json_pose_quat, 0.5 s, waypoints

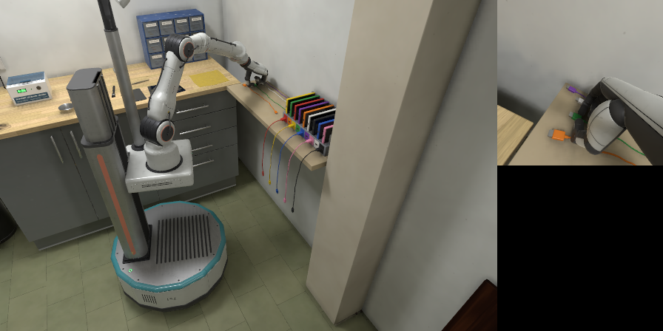R 596 518 901, 0 16 -99, 96 27 5, 1, tips 24 49 155, 26 81 157, 9 62 103, -14 58 92, -30 56 83. Base. Camera 241 -1273 1728, 13 78 -61, 98 -18 -1
{"arm": {"position": [0.596, 0.518, 0.901], "rotation": [0.047, -0.601, -0.796, -0.064], "gripper": 0.001, "thumb": [0.024, 0.049, 0.155], "index": [0.026, 0.081, 0.157], "middle": [0.009, 0.062, 0.103], "ring": [-0.014, 0.058, 0.092], "little": [-0.030, 0.056, 0.083]}, "base": [0.000, 0.000, 0.000]}

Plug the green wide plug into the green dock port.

{"arm": {"position": [0.596, 0.518, 0.915], "gripper": 0.000, "thumb": [0.025, 0.056, 0.152], "index": [0.027, 0.075, 0.154], "middle": [0.009, 0.062, 0.095], "ring": [-0.014, 0.059, 0.085], "little": [-0.030, 0.057, 0.078]}}
